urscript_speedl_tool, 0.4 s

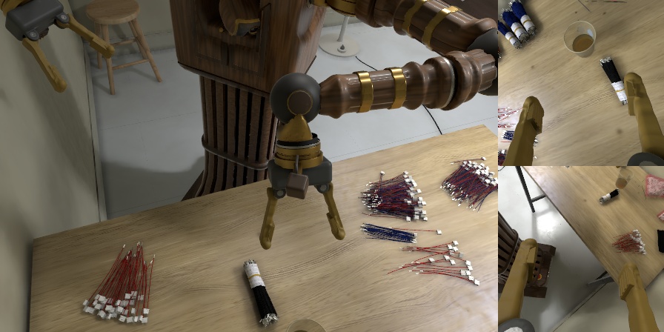R -274 365 523, 67 67 -33, -48 4 -88, 100. L 109 470 258, 13 83 -54, -99 7 -13, 100. Camera 639, 4 77 64, 100 -5 0

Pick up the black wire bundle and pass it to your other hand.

speedl(in_tool([0.000, 0.000, 0.000, 0.00, 0.00, 0.00]), a=5) # right
rq_move(0) # right
speedl(in_tool([-0.131, 0.126, 0.086, 0.09, 0.06, -0.34]), a=5) # left
rq_move(0) # left
